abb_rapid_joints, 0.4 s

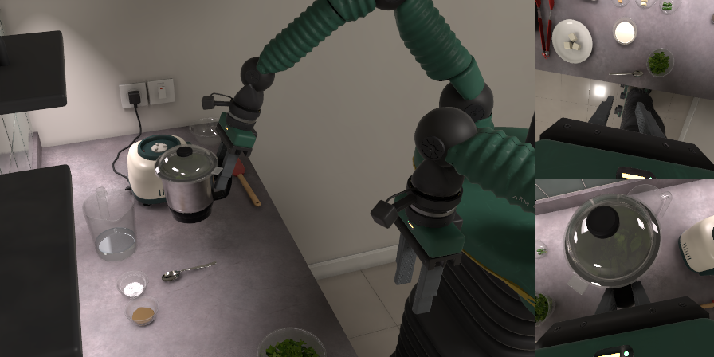R joints 14 32 -4 102 22 28 -41, 584 -312 1125, 37 4 -93, 11 -99 0, 26. L joints 70 66 114 118 -58 98 56, 387 214 1246, 0 0 -100, 0 -100 0, 48. Torso joints 811. Camera 746 717 1846, -21 -79 -57, -97 26 0
T_ROB_R: MoveAbsJ [13.7,31.7,-3.6,101.9,22.4,27.7,-41.1], vmax, fine, tool0;
T_ROB_R: g_MoveTo 26.5;
T_ROB_L: MoveAbsJ [69.8,66.4,113.6,118.2,-58.0,97.7,55.5], vmax, fine, tool0;
T_ROB_L: g_MoveTo 48.0;
Set_torso [811.3];

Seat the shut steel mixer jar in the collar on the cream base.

T_ROB_R: MoveAbsJ [17.0,37.1,-10.4,91.1,22.9,31.2,-32.1], vmax, fine, tool0;
T_ROB_R: g_MoveTo 0.0;
T_ROB_L: MoveAbsJ [69.9,66.4,113.7,118.3,-57.9,97.7,55.5], vmax, fine, tool0;
